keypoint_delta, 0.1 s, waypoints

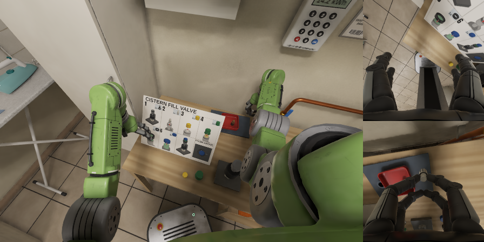R 413 713 548, 0 100 0, 91 0 -41, 9, tips 18 -12 146, 18 13 146, -18 6 143, -18 -6 143. L -208 572 301, 0 100 0, 96 0 29, 126, tips 18 74 147, 18 -74 147, -18 -74 147, -18 74 147. Base. Camera 838, 0 83 57, 100 0 0

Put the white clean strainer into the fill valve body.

R485470484508501495492501503t500509496i500486494m500495498r500505498 L499500500501500500501501500 B500500500
